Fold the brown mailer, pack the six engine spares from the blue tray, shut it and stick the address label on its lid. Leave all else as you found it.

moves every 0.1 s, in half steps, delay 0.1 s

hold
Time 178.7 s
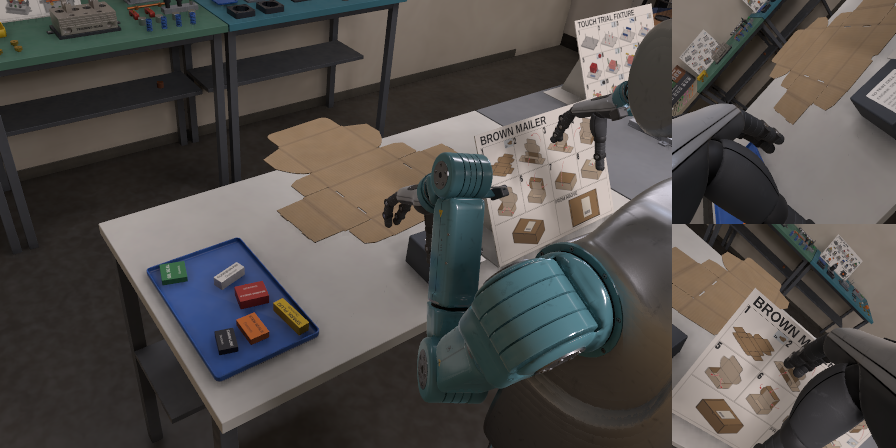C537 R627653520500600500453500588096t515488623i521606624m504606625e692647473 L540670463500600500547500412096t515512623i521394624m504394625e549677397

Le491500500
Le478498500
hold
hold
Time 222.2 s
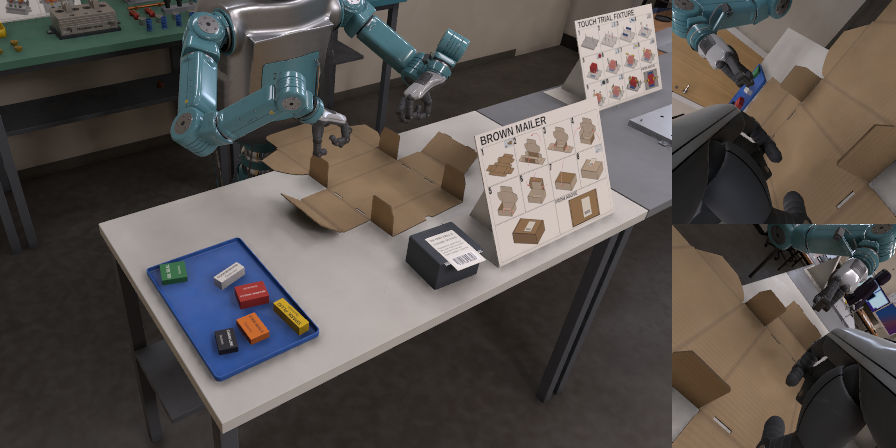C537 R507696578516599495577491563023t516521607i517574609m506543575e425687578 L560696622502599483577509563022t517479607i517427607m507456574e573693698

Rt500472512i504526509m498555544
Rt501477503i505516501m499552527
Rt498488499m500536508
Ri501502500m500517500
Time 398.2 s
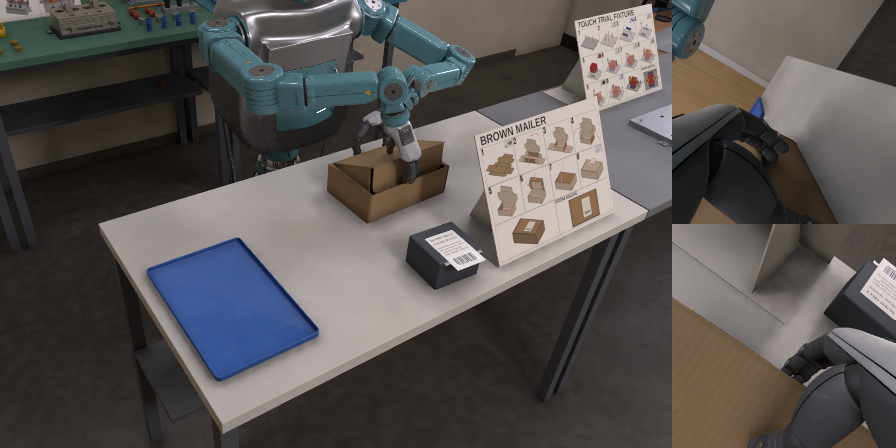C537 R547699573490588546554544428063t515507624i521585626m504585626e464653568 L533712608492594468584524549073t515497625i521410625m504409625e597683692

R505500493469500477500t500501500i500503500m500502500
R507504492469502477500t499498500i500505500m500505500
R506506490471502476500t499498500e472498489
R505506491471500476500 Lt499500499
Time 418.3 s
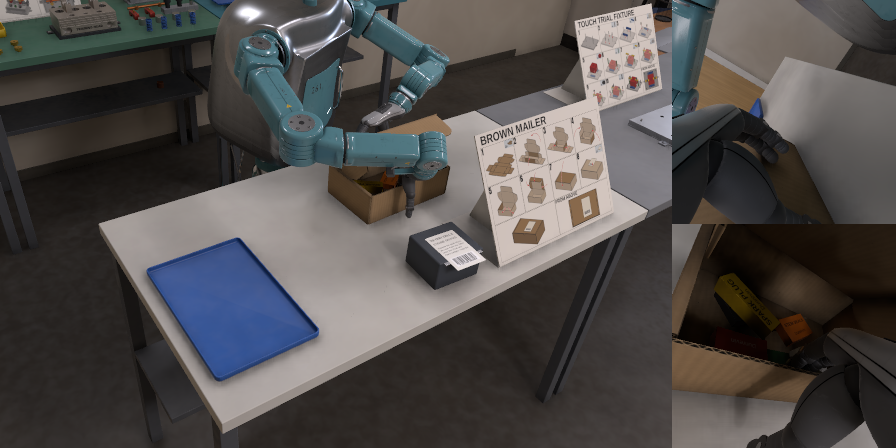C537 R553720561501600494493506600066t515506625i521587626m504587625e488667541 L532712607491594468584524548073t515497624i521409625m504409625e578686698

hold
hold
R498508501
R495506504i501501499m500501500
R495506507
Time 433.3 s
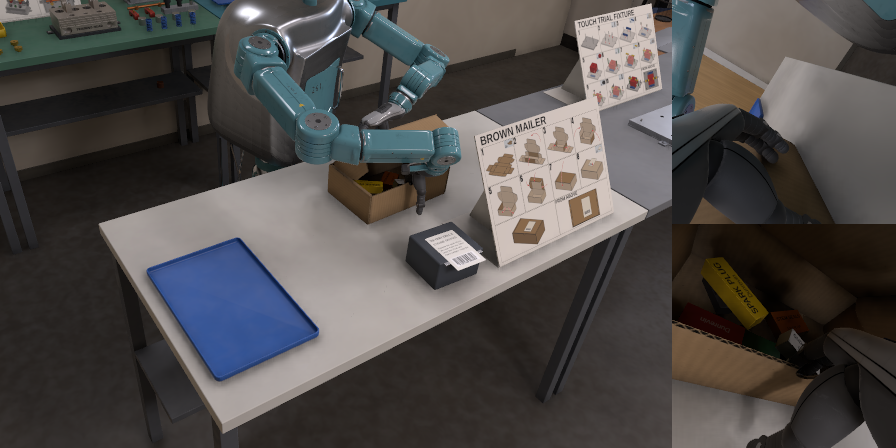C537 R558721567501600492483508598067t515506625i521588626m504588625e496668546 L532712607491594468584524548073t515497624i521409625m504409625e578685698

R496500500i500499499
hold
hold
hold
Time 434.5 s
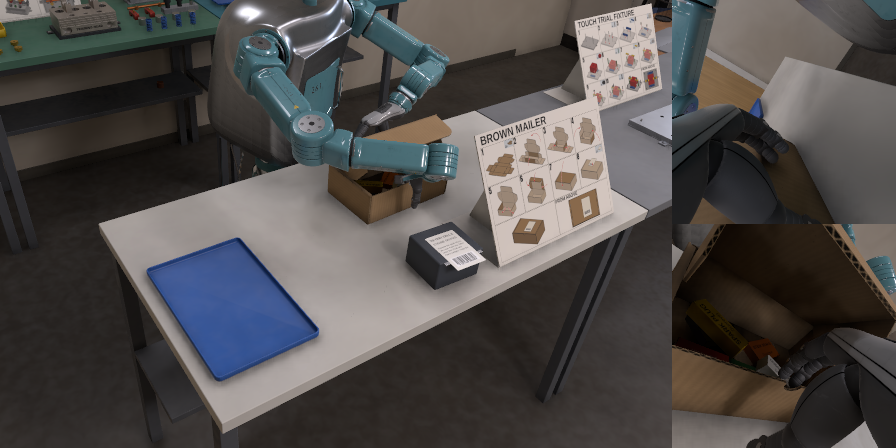C537 R554710562498596527492473596067t515506625i521588625m504588625e494669545 L532712607491594468584524548073t515497624i521409625m504409625e578685698

R492472455512500501500
R488474443497500499500
R492484460494500501500
hold
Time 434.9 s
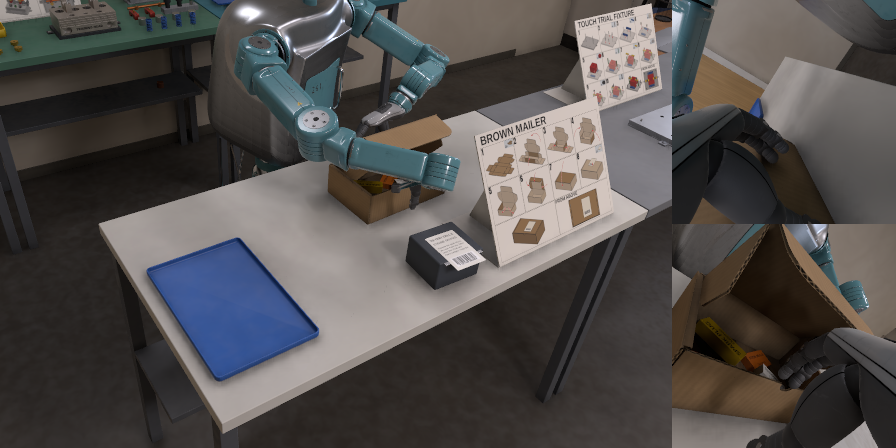C537 R553705553498595531493469595067t515506625i521588625m504588625e497666546 L532712607491594468584524548073t515497624i521409625m504409625e578685698

hold
hold
R486492476496510500500e473488482
R470484452495520498500
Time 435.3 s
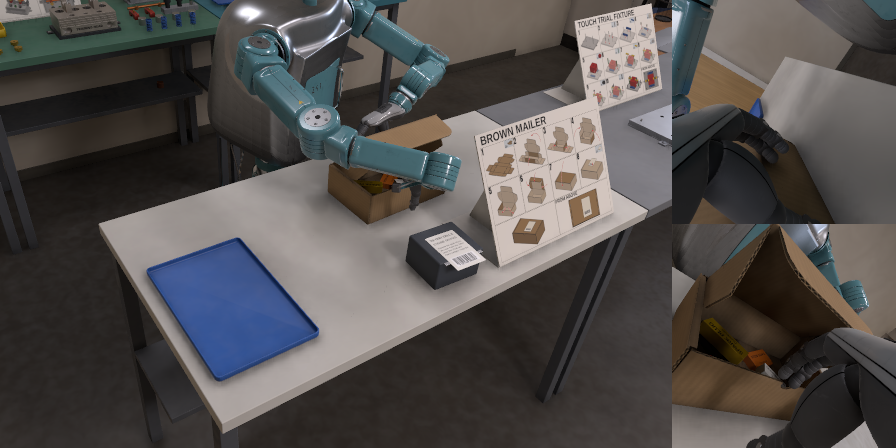C537 R552704551498596529495471596067t515506625i521588625m504588625e496665545 L532712607491594468584524548073t515497624i521409625m504409625e578686698

R457480447499528498500
R453482452504532498500
R450484455506534499500
R450484455506536499500
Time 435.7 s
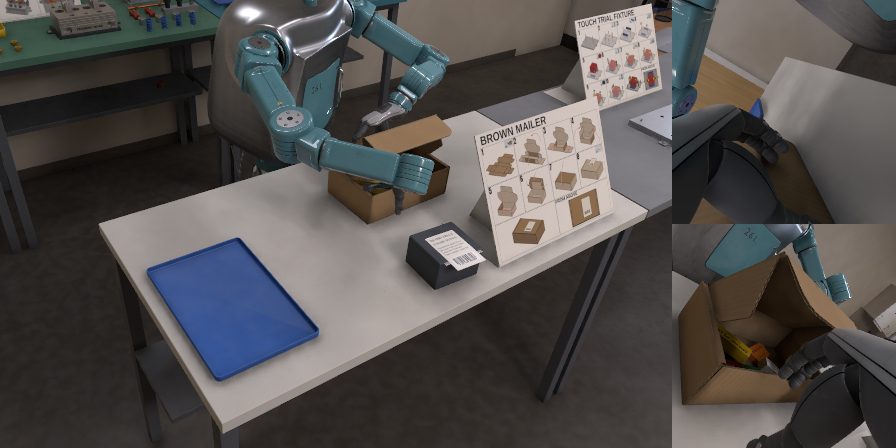C537 R542700540506595529517470594067t515506625i521588625m504588625e479664538 L532712607491594468584524548073t515497624i521409625m504409625e579686698

R451484457506536499500
R452482459506536499500
R453476471503536501500
R456466488497536504500
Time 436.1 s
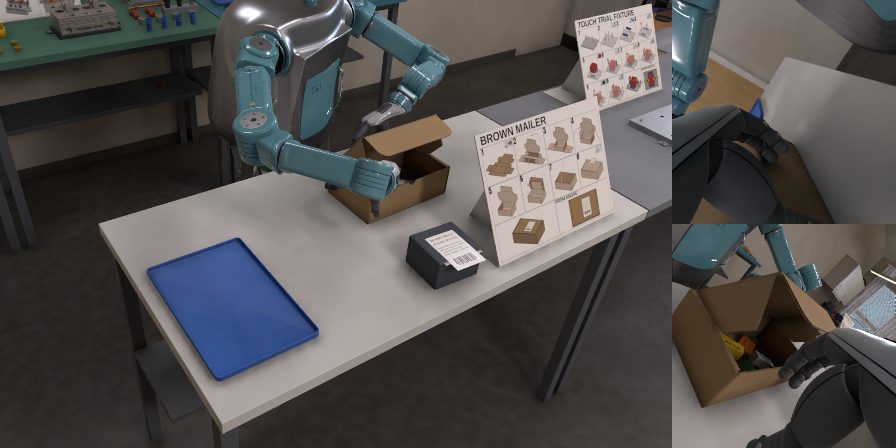C537 R532696532514594530542467585067t515506625i521588625m504588625e461663534 L532712607491594468584524548073t515497624i521409625m504409625e579686698

R459458502495534504500
R462454509494534505500
R463452511492534506500
R463452511492534506500
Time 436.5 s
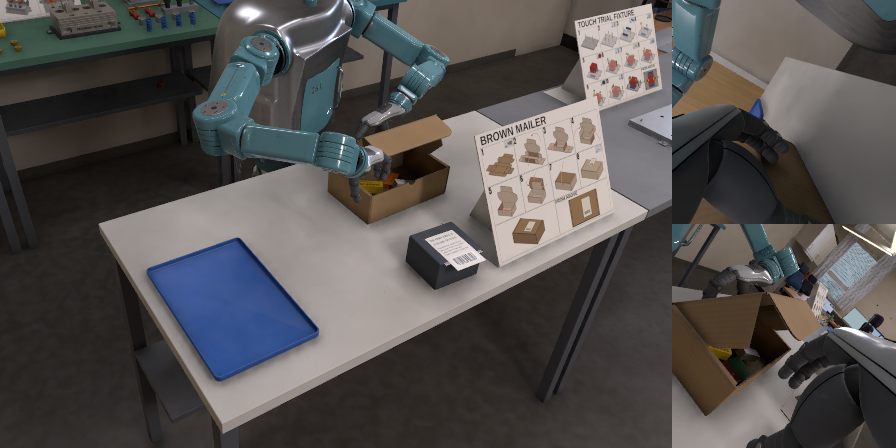C537 R525688532517596522561473574067t515506625i521588625m504588625e446659535 L532712607491594468584524548073t515497624i521409625m504409625e578686698

R463452511494536505500
R466456512494532505500
R479474508497520504500
hold
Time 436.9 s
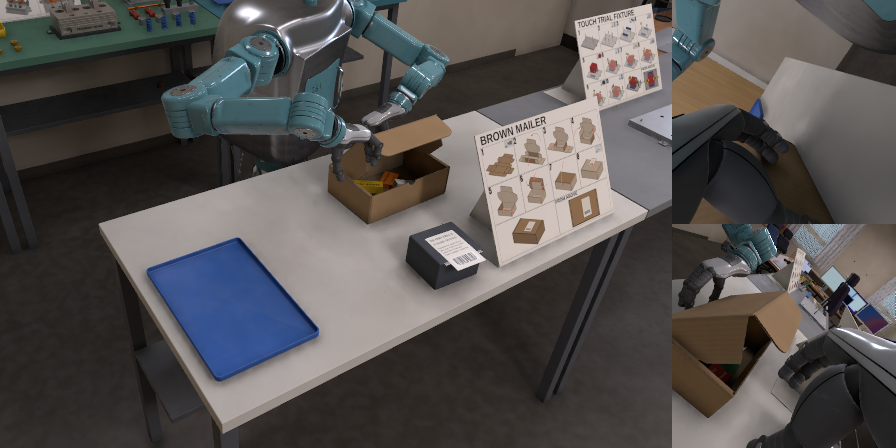C537 R517678535517598512579479558067t515506625i521588625m504588625e429652539 L532712607491594468584524548073t515497624i521409625m504409625e578686698

R499500498
hold
R500500500
R504500500 L503500501 B500500499
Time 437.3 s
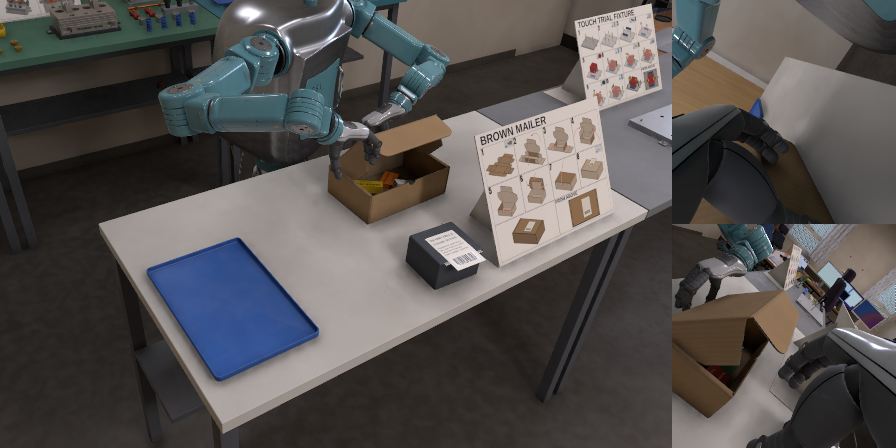C537 R517678535517598512579479558067t515506625i521588625m504588625e429652539 L532712607491594468584524548073t515497624i521409625m504409625e579686698

R509500500500498500500 L504500500500498500500 B499501497
R512500501 L505500502 B499501494
R515500504500496500500 L507500505500496500500 B499502492
R521500501500496500500 L509500505500496500500 B498502490
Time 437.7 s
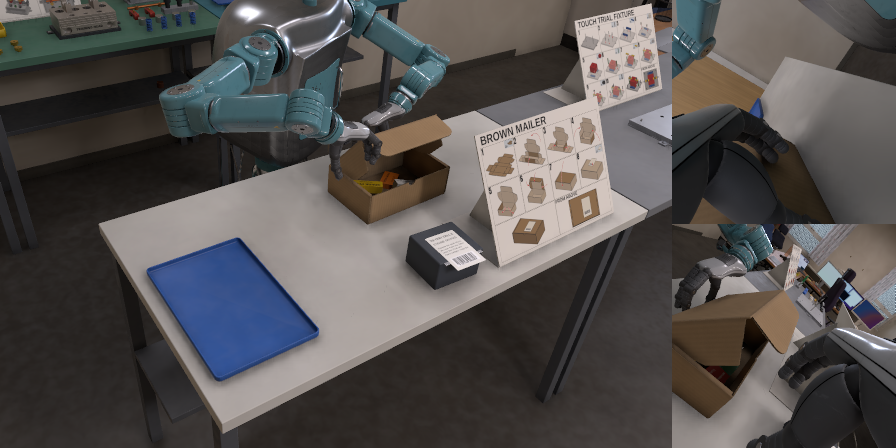C537 R517678534517598513579479558067t515506625i521588625m504588625e429653539 L532712607492594468584524548073t515497624i521409625m504409625e579686698

R528500502500494500500 L513500505500496500500 B498503488
R529500504500494500500 L514500507500494500500 B498503486
R533500504500494500500 L517500507500494500500 B498503484
R535500503500494500500e539504488 L517500507500492500500 B497504483
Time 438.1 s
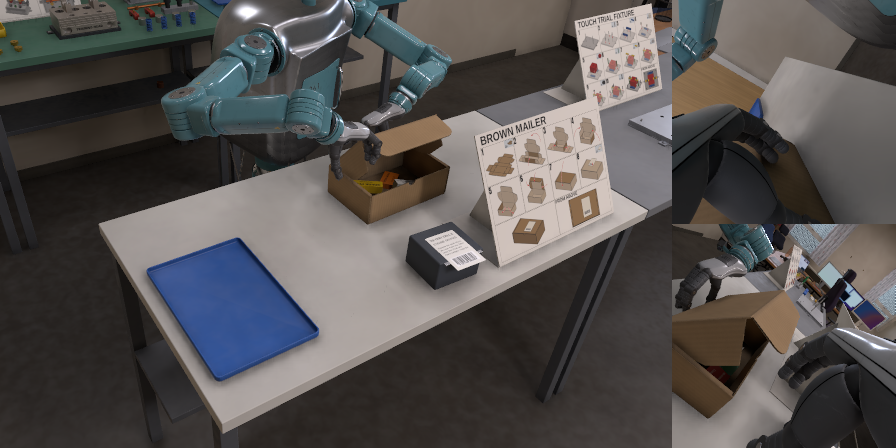C537 R517678535516598513579479558067t515506625i521588625m504588625e430654540 L532712607491594468584524548073t515497624i521409625m504409625e580686697

R539500503500492500500e541502489 L519500507500492500500 B497504481
R543500506497492499500e541500489 L520500510500492500500 B497504480
R545502505499492498500e548506488 L522500509500492500500 B497504479
R545500505500492500500e552508488 L522500509500492500500 B496505478
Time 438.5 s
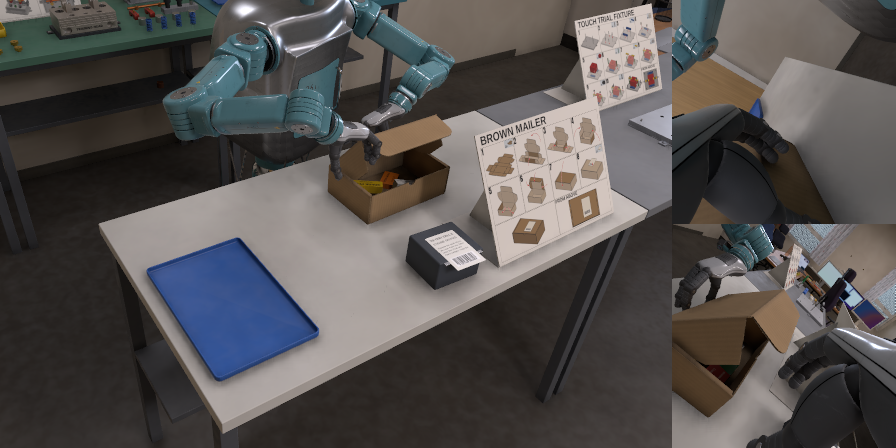C537 R517678534517598512579479558067t515506625i521588625m504588625e431656542 L532712607491594468584524548073t515497624i521409625m504409625e583685696

R546500507500490500500e555506489 L522498509500490500500 B496505477
R547500506500490500500e553500490 L523500511500490500500 B496505477
R548500504500492500500 L524502508500490500500 B496505477
R547500506500492500500 L524502508500490500500 B497505477
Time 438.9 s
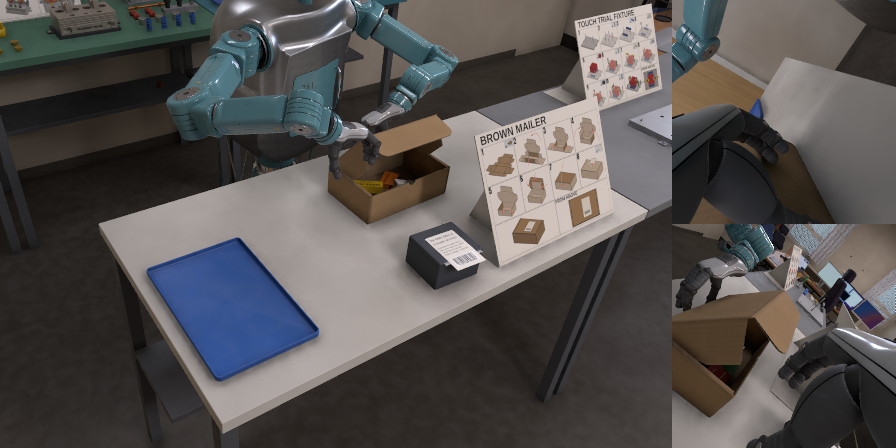C537 R516678534517598513579479557067t515506625i521588625m504588625e432656545 L532712606492594468584524548073t515497624i521409625m504409625e585685695

R546498507500490500500 L521498512500492500500 B497505478
R546500504500490500500 L523500511500492500500 B496505478
R545500505499492498500 L522500509500492500500 B496505479
R540500505497492499500 L520500508500492500500 B497504480
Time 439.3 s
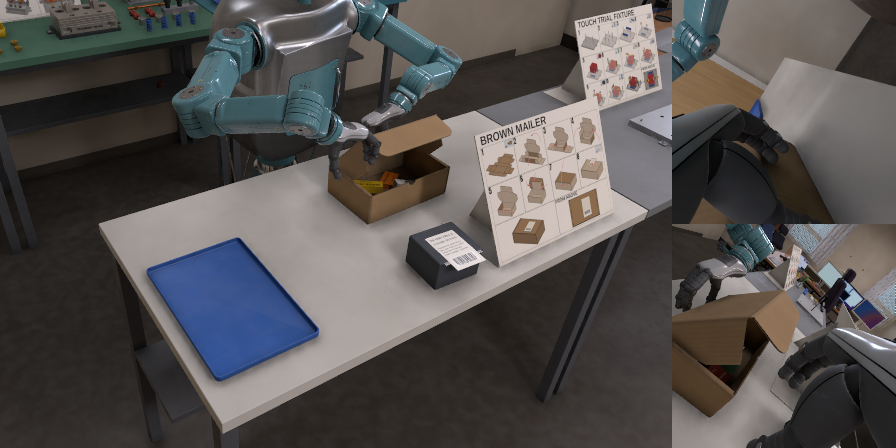C537 R516678534517598513579479557067t515506625i521588625m504588625e434656547 L532712607491594468585524547073t515497624i521409625m504409625e587685694

R539500503498492501500 L519500507500492500500 B497504481
R537502502500494500500 L519500507500492500500 B497504482
R533500504500494500500 L517500507500494500500 B498503484
R529498504500494500500 L514500507500494500500 B498503486
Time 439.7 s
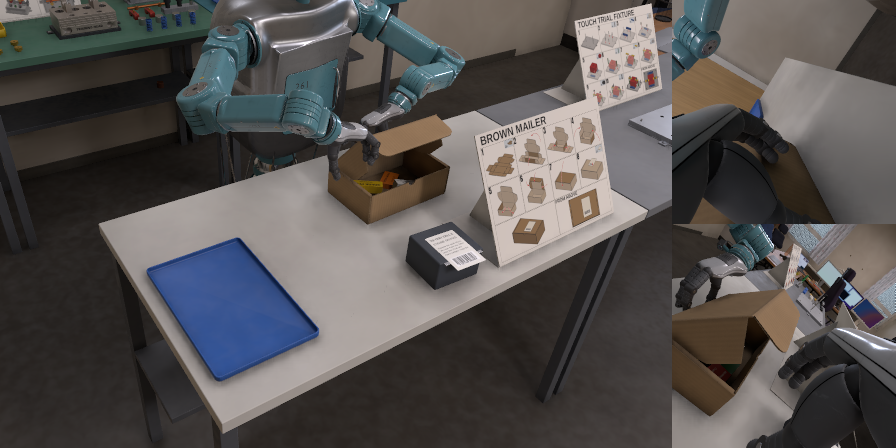C537 R516678534517598512579479557067t515506625i521588625m504588625e436656550 L531712607491594468585524547073t515497624i521409625m504409625e589685693

R525500501500496500500 L512500506 B498503488
R521500503500496500500 L509500505500496500500 B498502490
R517500503 L508500503500496500500 B499502492
R512502501500498500500 L507500501 B499501494
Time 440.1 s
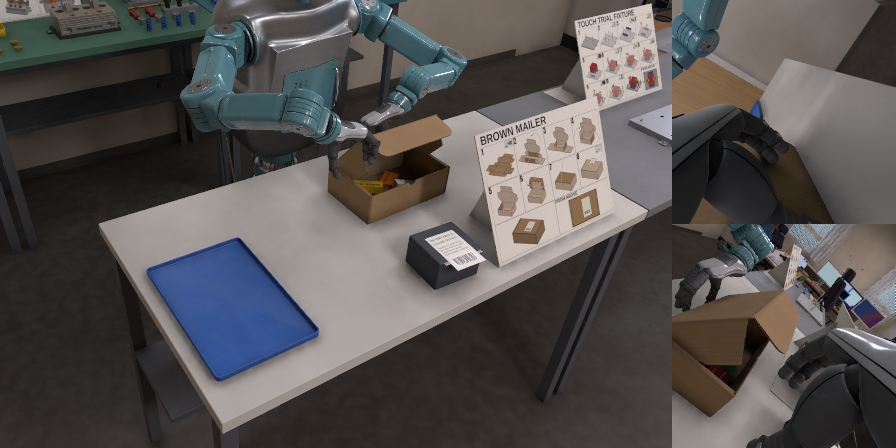C537 R516678534517598512579479557067t515506625i521588625m504588625e438655553 L531712606491594468585524547073t515497624i521409625m504409625e591684692

R509500500 L505500502500498500500 B499501496
hold
hold
hold
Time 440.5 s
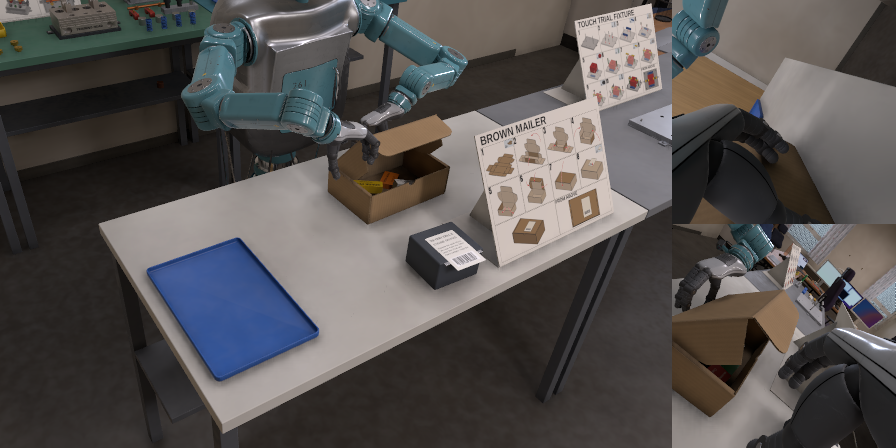C537 R516678534517598512579479557067t515506625i521588625m504588625e438655554 L531712607491594468585524547073t515497624i521409625m504409625e591684692

hold
hold
R505484511503516501500t500502500i500497500m500497500
R509468524504530500500t500503500i500496501m500499500
R510460531504536500500t501513499i500490500m500496499
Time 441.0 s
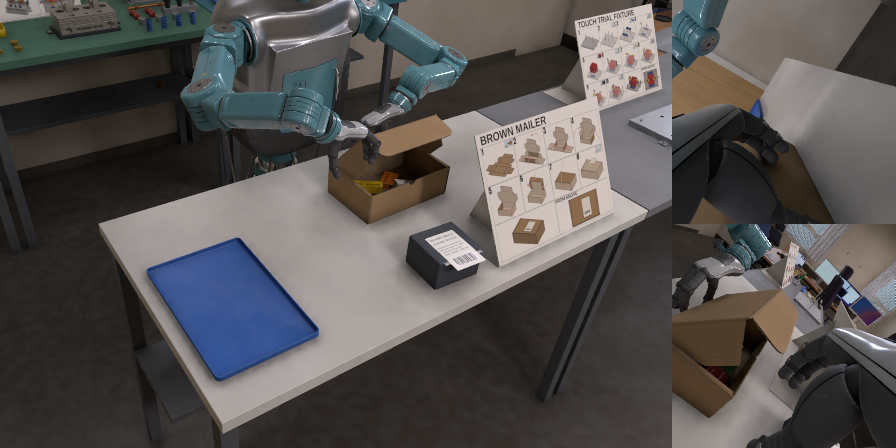C537 R517676536517598512584479550065t515507625i521586625m504586625e434655554 L531712606491594468585524547073t515497624i521409625m504409625e591684692

R510462531507538501500t500501500i500498500m500499500
R514464529507538501500t500498500i500502500m500499500
R515468531506536499500i500504500
R518474533506536499500t500498500
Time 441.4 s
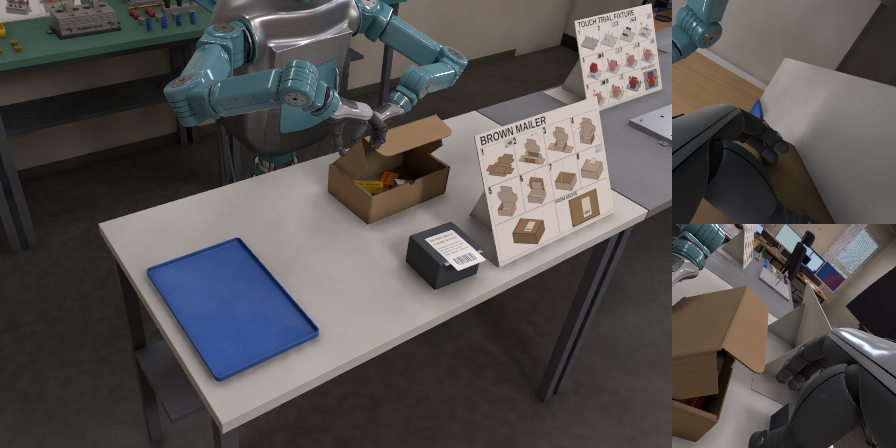C537 R519668541519598511594479528058t515511624i521583625m504585625e428653554 L531712607491594468585524547073t515497624i521409625m504409625e591684692

R518482533507538501500
R523488533505538502500e484480503
R524492535504536500500
R524494537506536499500
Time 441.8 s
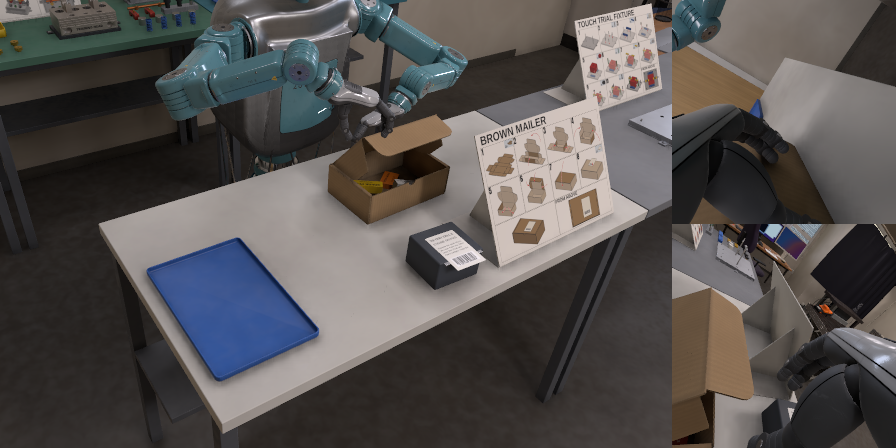C537 R524664549522597509598479497061t515509624i521584625m504585625e424649555 L531712607491594468585524547073t515497624i521409625m504409625e591684692

R526496536507536501500
R529498537507536501500
R527498538507536501500
R526498536506538499500
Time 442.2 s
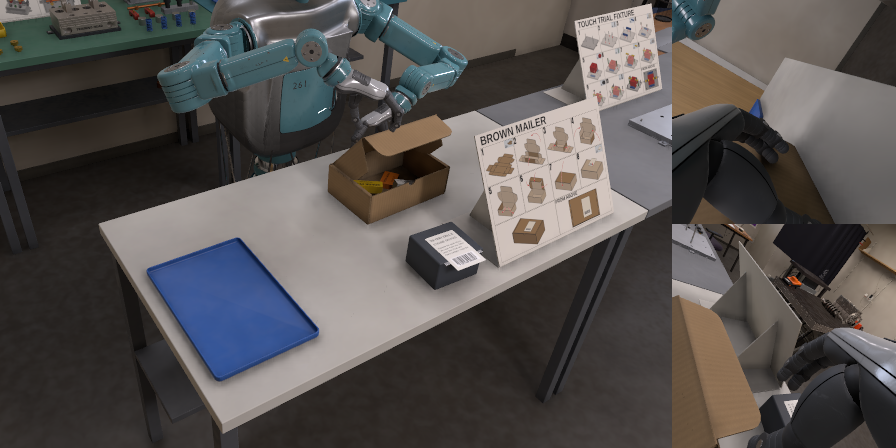C537 R529663556523597507594480473061t515509624i521584625m504585625e427646555 L531712607491594468585524547073t515497624i521409625m504409625e591684692

R526496536504538500500
R527496538505536502500
R529498537507536501500
R528498535507538501500e554472507
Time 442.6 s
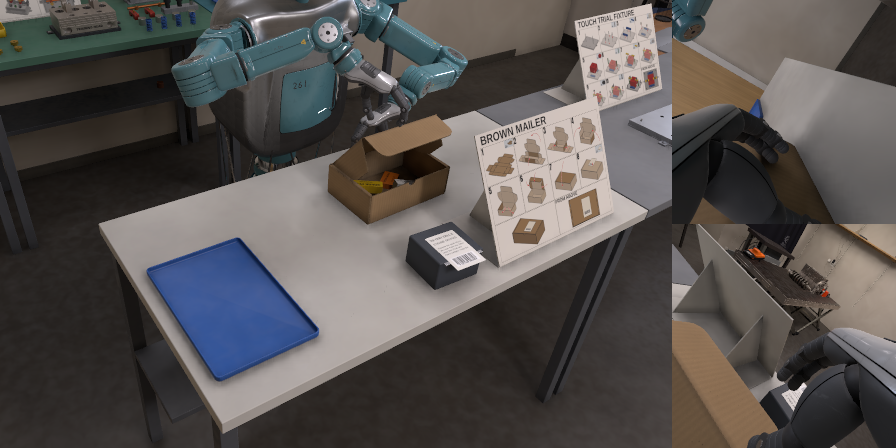C537 R536663565524597505582482445061t515509624i521584625m504585625e438641555 L531712607491594468585524547073t515497624i521409625m504409625e591684692

R526496536504538500500e559468512
R527498538504538500500e565470515
R525500534505534502500
R517498521503522501500
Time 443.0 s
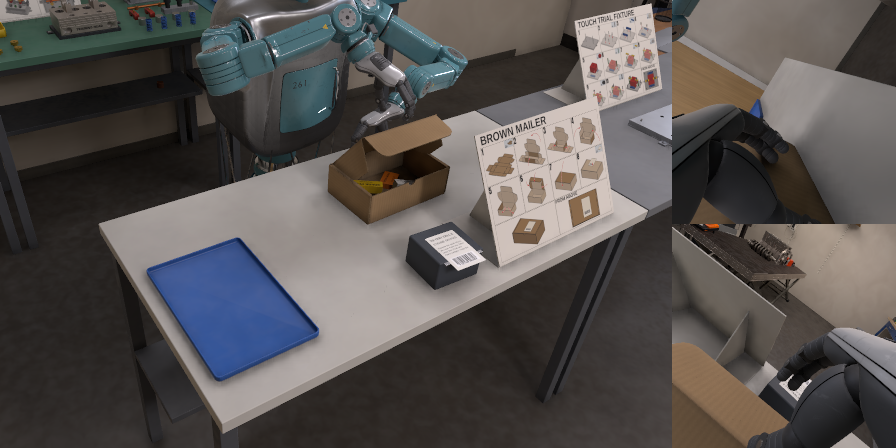C537 R541662573525597502563485424061t515509624i521584625m504585625e452635558 L531712607491594468585524547073t515497624i521409625m504409625e591685692

hold
hold
hold
R513532489511500508500 L508502498
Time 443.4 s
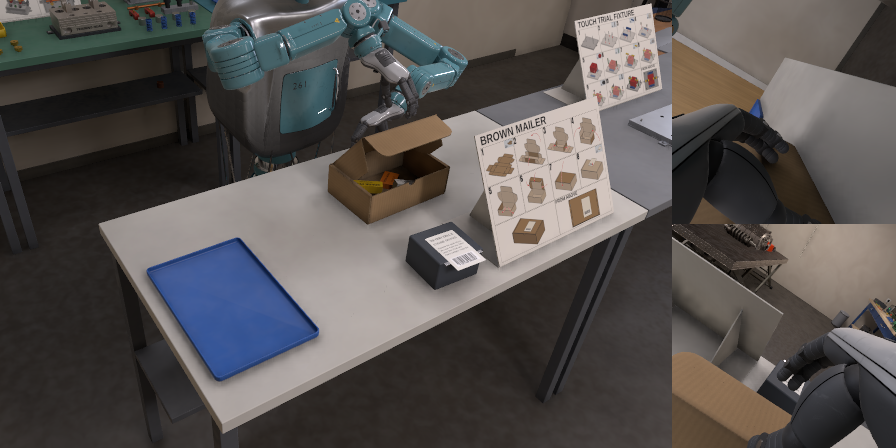C537 R543662575525597501558486420061t515509624i521584625m504585625e453634559 L531712607491594468585524547073t515497624i521409625m504409625e591685692

R524560482520500515500 L513502498
R524568484517498512500 L510502497
R515558495510500506500
R507540501513500509500
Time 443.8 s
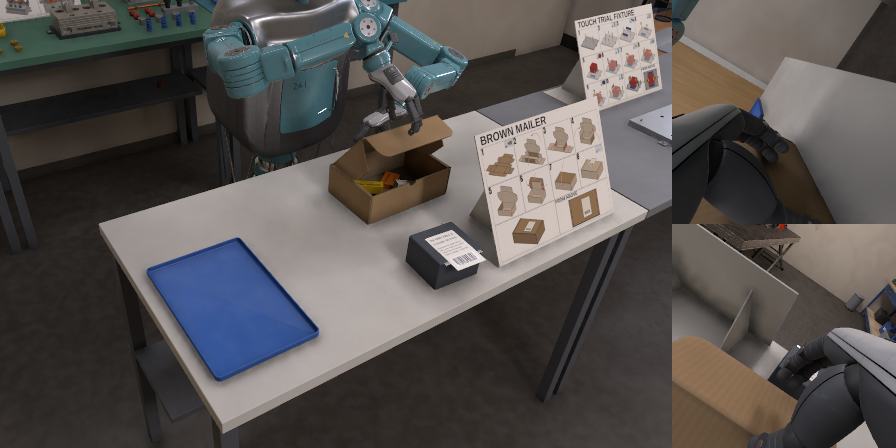C537 R546673572517598511559499419061t515509624i521584625m504585625e457641558 L533712606491594468585524547073t515497624i521409625m504409625e591685693

R501526502523500516500
R499518503520500515500
R497514504513500509500
R496512506506500504500e498496501
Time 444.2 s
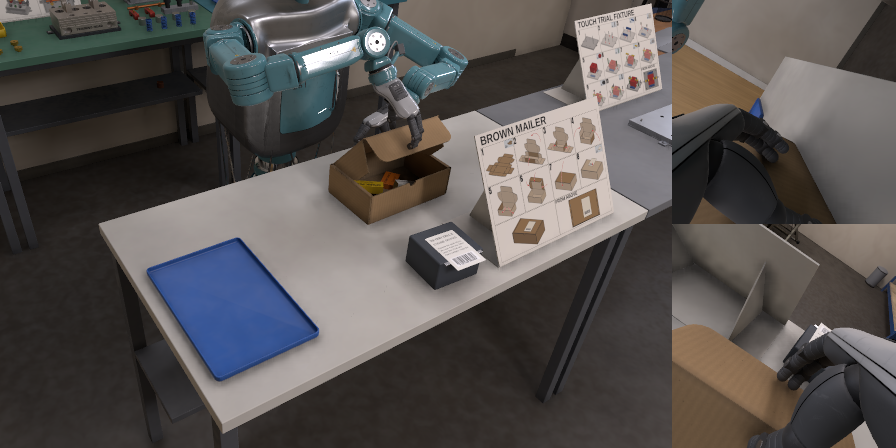C537 R546679573508597524558515420061t515509624i521584625m504586625e459643558 L533712606491594468585524547073t515497624i521409625m504409625e591684693

R495514507504500503500e496496500
R493512508m499498500e495502498
R494516510500500500500e496510497
R492514511496500497500m499497500 L502500499
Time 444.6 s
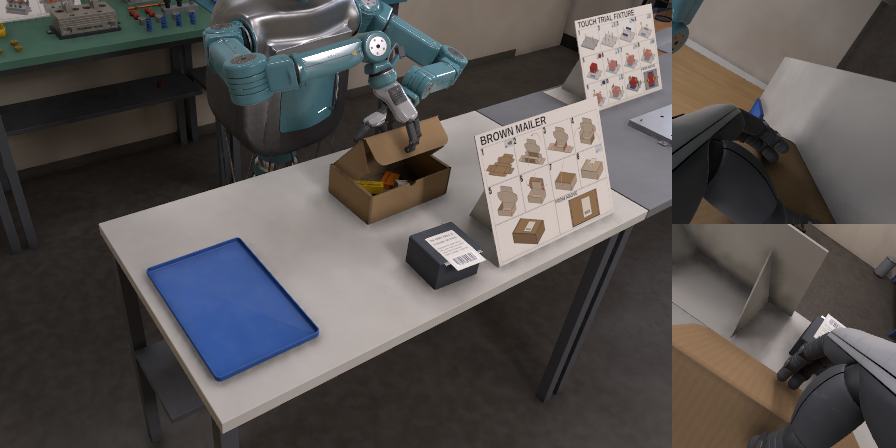C537 R545681575507596526558517420061t515509624i521584625m504586625e459643558 L533712606491594468585524547073t515497624i521409625m504409625e591684693

R490512511494500496500
R490512511493500495500m500496500
R490514511492500493500 Lm500501500
R491514513489500492500
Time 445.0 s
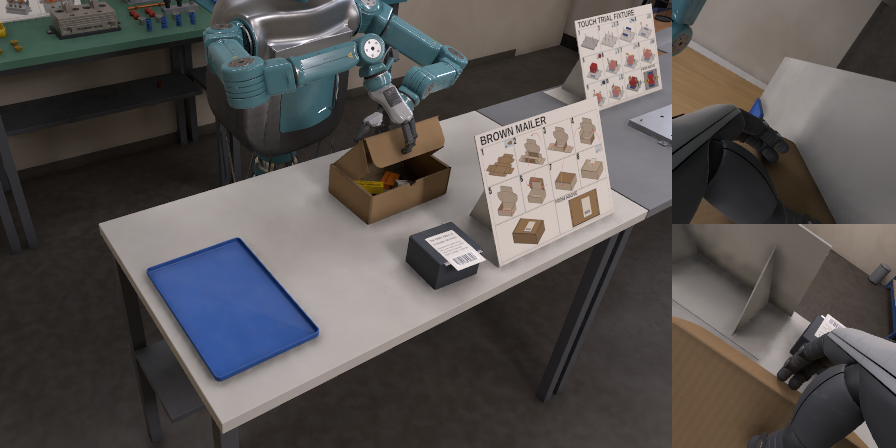C537 R544684577510597522559512420061t515509624i521584625m504586625e457644558 L533712606491594468585524547073t515497624i521409625m504409625e591684693

R491512513489500492500m500496500 L500500500
R494508510494500496500
Rm500495500
Lm499501500
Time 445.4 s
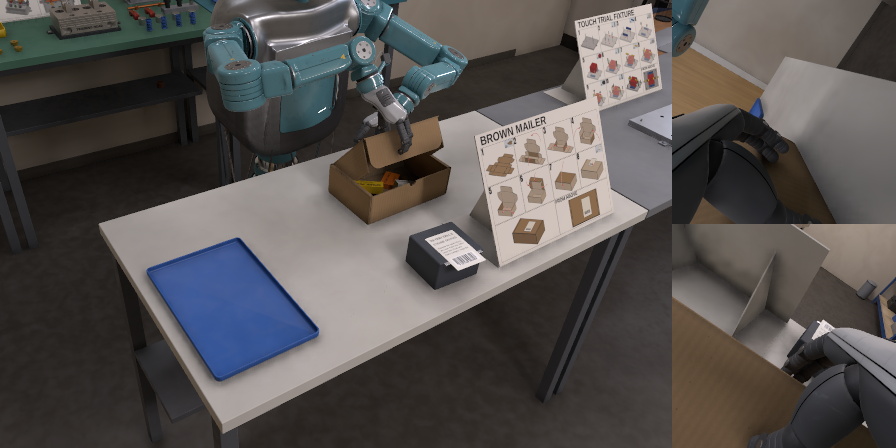C537 R542686579515598515559503419061t515509624i521585625m504586625e455646557 L533712606491594468585524547073t515497624i521409625m504409625e591684693

hold
hold
R507512492511500508500
R514524482523500516500m501495500
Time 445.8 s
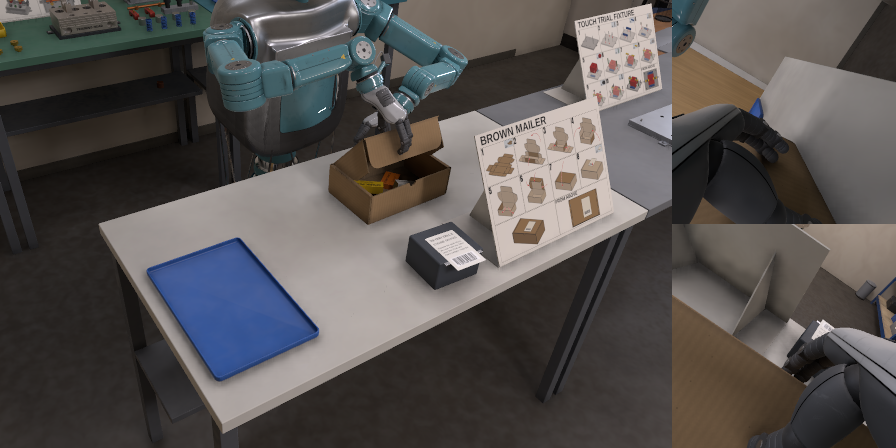C537 R542686579515598515559503419061t515509624i521585625m504585626e456645557 L533712606491594468585524547073t515497624i521409625m504409625e591684693

R515532480527500518500
R514532482527500518500
R513534485527500520500
R513536485527500520500m500497499
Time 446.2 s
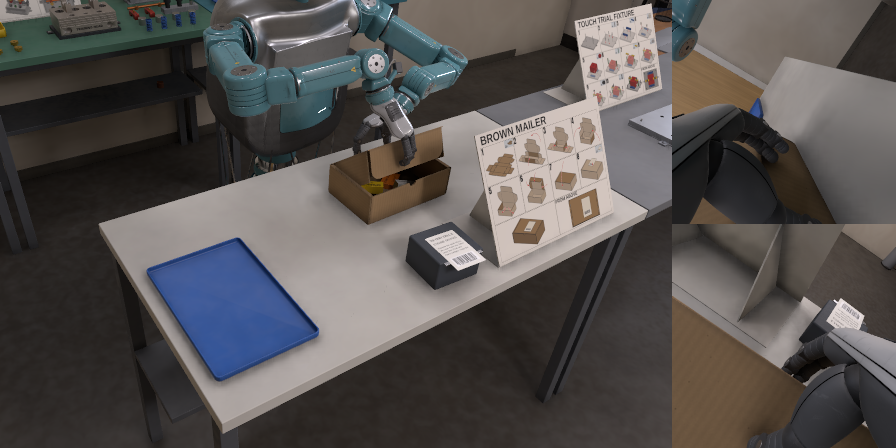C537 R545691575503595532557524422061t515509624i521585625m505584626e459649558 L533712606491594468585524547073t515497624i521409625m504409625e591684693

R511538486527500518500 Lm500502500
R508534489523500516500t499501500m499498499
R507522492504502503500m499499500
R506508495481502489500t499499500i500502500m499502500e484494494
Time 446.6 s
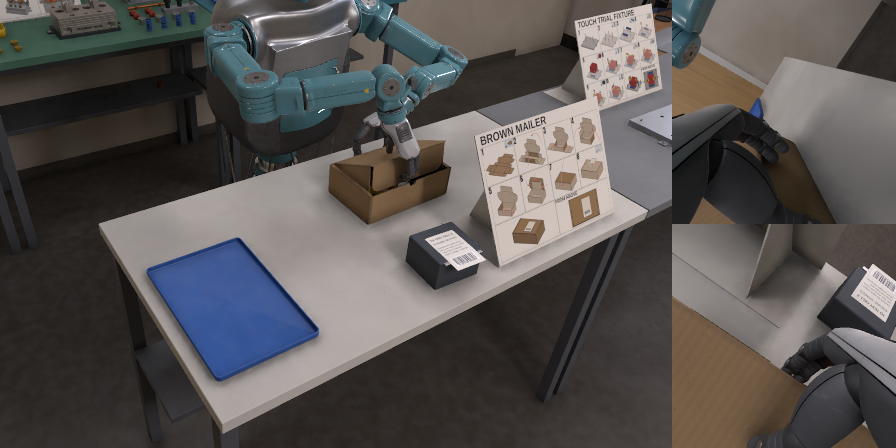C537 R546698573491587549552546428061t515508624i521585625m505583625e465653560 L533712606491594468585524547073t515497624i521409625m504410625e591684693

R504502494471502481500t500499500m500502500e475490490
R504504494470500479500t500499500i500503500m500502500
R505506493470500479500t500496500i500506500m500505500 Lm499500500
R505504493469500477500t500495500m500506500
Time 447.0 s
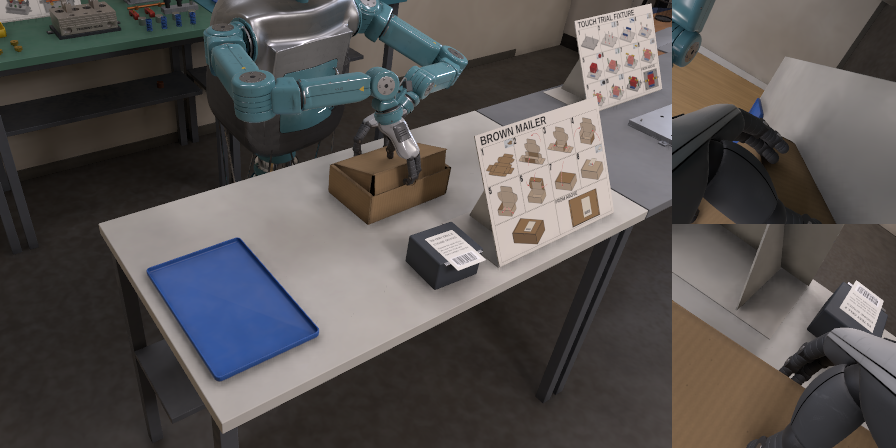C537 R548700571503595531556524421067t515505624i521587625m504587625e460652558 L533712606491594468585524547072t515497624i521409625m504410625e591684693

R505504493469500477500
R505504496472500478500 Lm500499500
R505504496473500480500e489504496
R503506496473500480500t500502500
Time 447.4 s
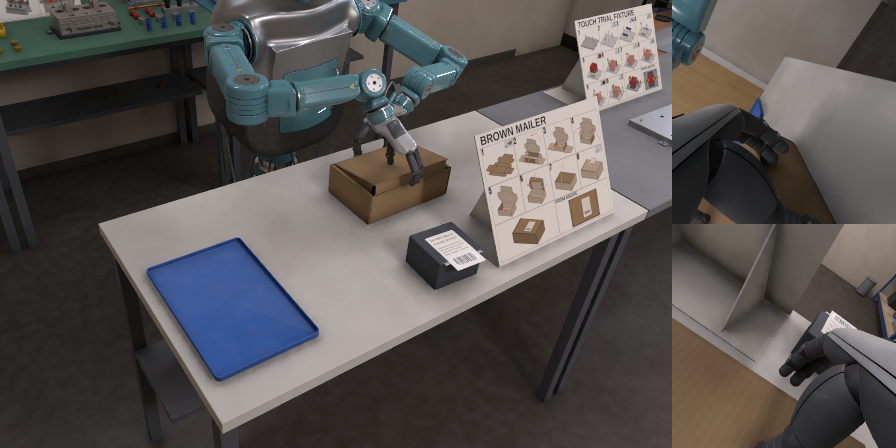C537 R550701569518598510558498419078t515499624i521592625m504592625e457654557 L533712606491594468585524547072t515497624i521409625m503410625e591684693

R501508497469500477500
R501510497469500477500t500504500
R502512499480500485500t500504500
R502516499t500505501
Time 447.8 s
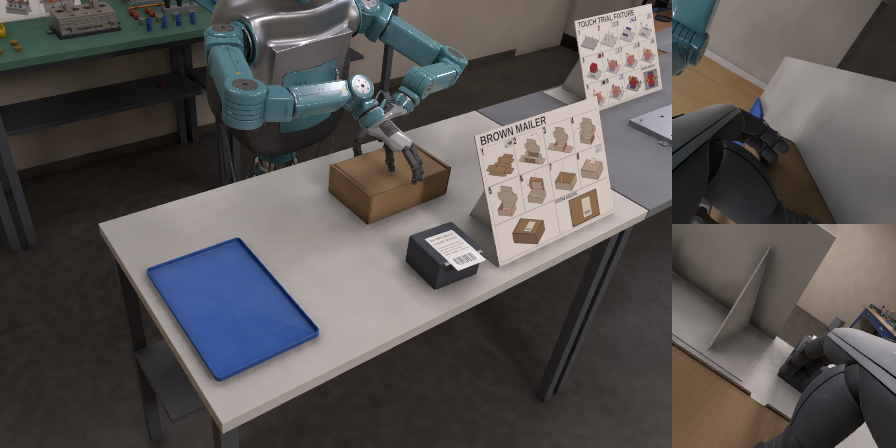C537 R550701568533594491556473422078t515499624i521592625m504592625e456657557 L533712606491594468585524547073t515497624i521409625m504410625e591684693

hold
R502520495
Rt501505501
hold
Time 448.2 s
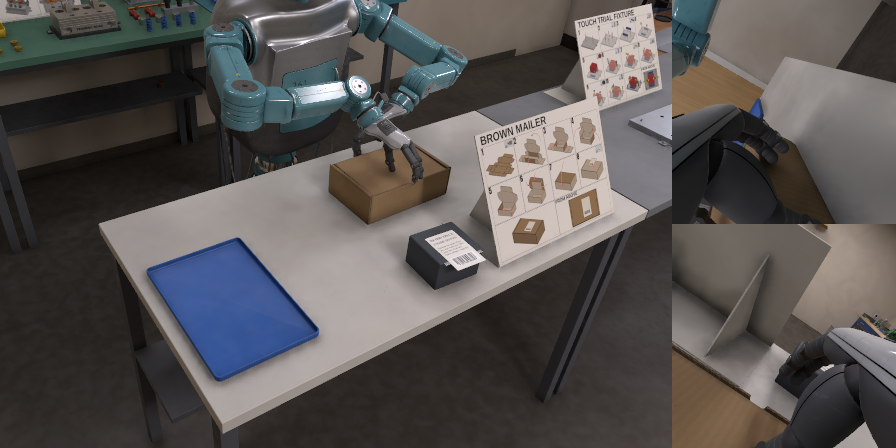C537 R550701569533594491556472422076t515501624i521592625m504592625e456657557 L533712607491594468585524547073t515497624i521409625m504410625e591684693

Rt501505501
hold
R501514493t501505500i500497500m500497500 L504496503t500497500i500502500m501503500
R492490488t500509500i500491500m500491500 L504476522t500491500i500508500m501508500
R481460484t500512500i500487500m500488500e477474493 L506452546t500488500i500512500m500512500
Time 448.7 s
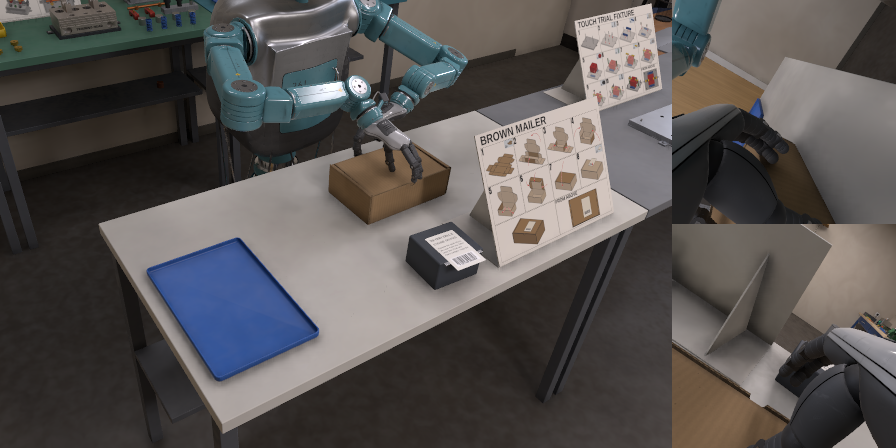C537 R549701568532594491556473422069t516505624i521588625m504588625e455657556 L533710608491594468585524548066t515494624i521412625m504413625e592683695

R476432487t499512500i500488500m500488500e471460494 L519440553t500488500i500511500m500512500
R475430490t500510500i500495500m500495500e471462496 L535438550t500497500i500501500m500501500
R485458492t500503500i500496500m500495500 L544438545t501488499i500507499m500503499
Rt500502500 L541444540t500498500i500504500m500503500
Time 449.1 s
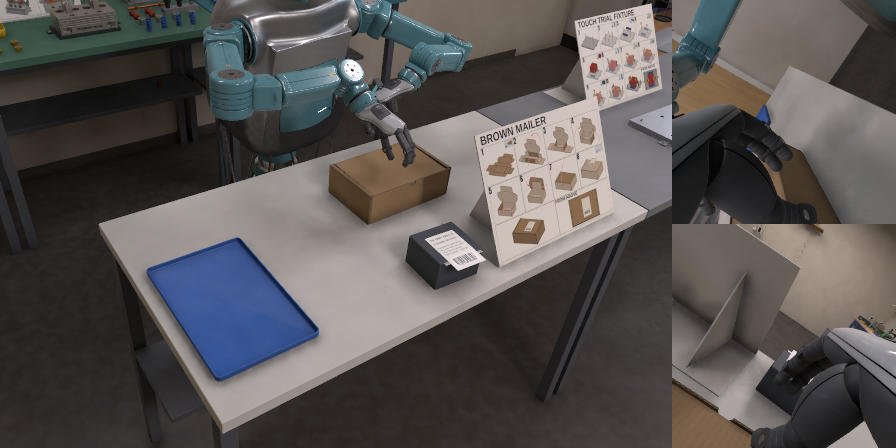C537 R545688565534594489556471422046t515517624i521577625m504578625e449650555 L540696619492594467585524547047t515483624i521421625m504421625e596676705

Rt500502500i500497500m500499500 L526464525t500495499i500505499
Rt501512498i500492499m500497499 Lt501486497i500511498m500508499
Rt500502500i500498500m500499500 Lt500502500i500499500m500501500
Ri500502500 Li500497501
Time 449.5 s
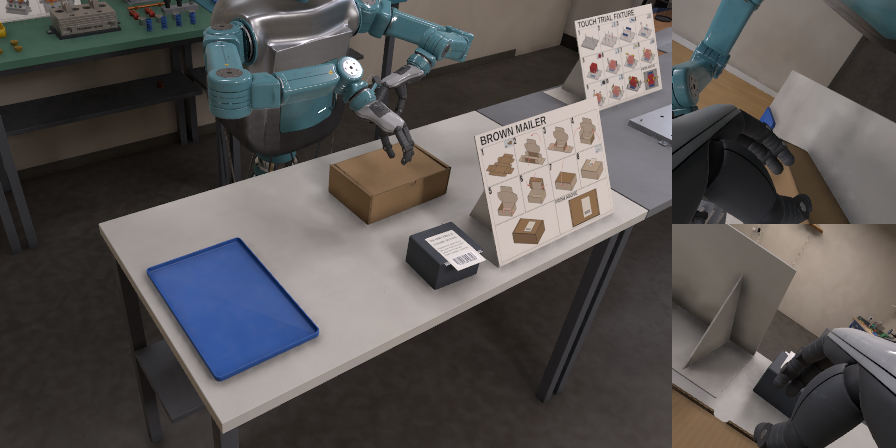C537 R545688565534594489556471422035t516523624i521571625m504574625e449649555 L543692623491594467585524547028t516473623i521431624m504428625e597673709

Rm500501501 Lm500497501
hold
Rt500498500i500502500m500499500 Lm500499500
Rt500492501i499509502m500490495
Rt500481501i497519501m501477480
